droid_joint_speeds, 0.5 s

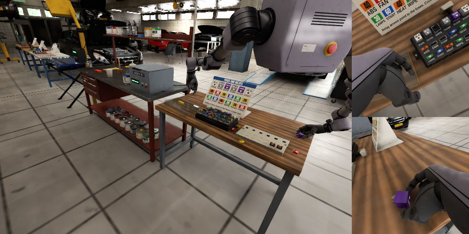R joints -13 42 44 126 -60 -59, 214 -477 11, -1 71 -71, 99 -8 -10, 23, tips 15 20 124, 23 73 125, 5 43 74, -11 40 66, -27 37 59. L joints 55 -1 32 6 -90 -46, 598 259 217, -46 34 -82, -51 65 56, 24, tips 15 -20 124, 23 -73 125, 5 -44 74, -11 -40 66, -27 -38 59. Torso joints 664. Base. Camera -629 583 631, 88 -15 -46, -15 -99 4

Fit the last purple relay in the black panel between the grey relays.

[0.00, 0.00, 0.00, 0.00, 0.00, 0.00, 1.00, 0.001, 0.019, 0.000, -0.002, -0.018, 0.000, 0.000, 0.000, 0.000, 0.000, 0.000, 0.000, 0.000, 0.000, 0.000, 0.00, 0.00, 0.00, 0.00, 0.00, 0.00, 0.75, 0.000, 0.000, 0.000, 0.000, 0.000, 0.000, 0.000, 0.000, 0.000, 0.000, 0.000, 0.000, 0.000, 0.000, 0.000, 0.000, 0.000, 0.000, 0.000]
